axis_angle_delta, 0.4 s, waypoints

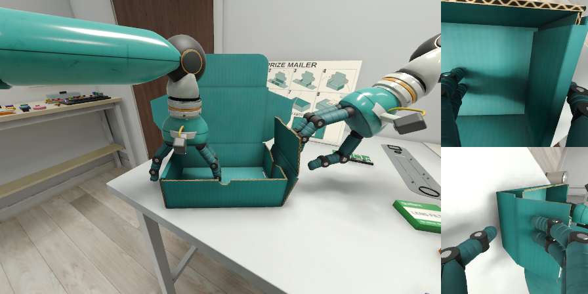R 463 -187 98, 2 72 -70, 2 70 72, 45, tips 0 -32 145, 12 30 147, -12 30 147. L 500 57 23, 1 7 -100, 4 100 7, 126, tips 0 73 145, 12 -72 147, -12 -72 147. Base. Head -3 27. Camera 198 -4 251, 89 -5 -45, -5 -100 0

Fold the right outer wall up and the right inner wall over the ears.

right position: 0.2 4.8 -0.4; rotation: -1.00 0.04 0.00 13.8; gripper: 4.6; thumb: 0.0 -0.1 0.0; index: 0.0 0.1 0.0; middle: 0.0 0.1 0.0
left position: -0.2 0.2 -1.5; rotation: 0.99 0.05 0.11 4.0; gripper: 12.4; thumb: 0.0 0.1 0.0; index: 0.0 0.7 0.3; middle: 0.0 0.3 0.1
